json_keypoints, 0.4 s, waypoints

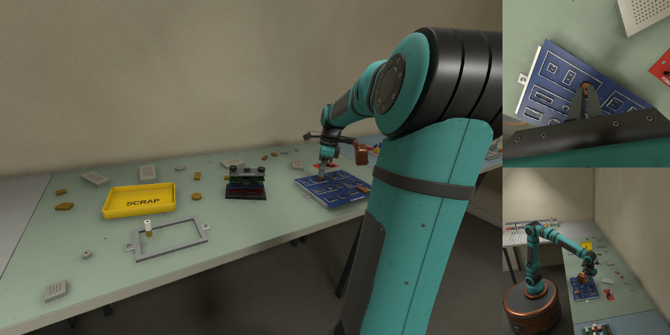R 493 -501 46, 0 0 -100, 54 -84 -1, 7. Base. Camera 80 245 436, 67 -60 -44, -64 -77 8
{"arm": {"points": [493.8, -501.8, 166.3, 486.1, -490.0, 46.4, 500.7, -512.7, 46.3]}, "base": [0.0, 0.0, 0.000]}

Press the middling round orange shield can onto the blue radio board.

{"arm": {"points": [493.9, -501.7, 152.2, 485.9, -489.1, 32.3, 501.2, -512.8, 32.1]}, "base": [-0.2, -0.8, 0.000]}
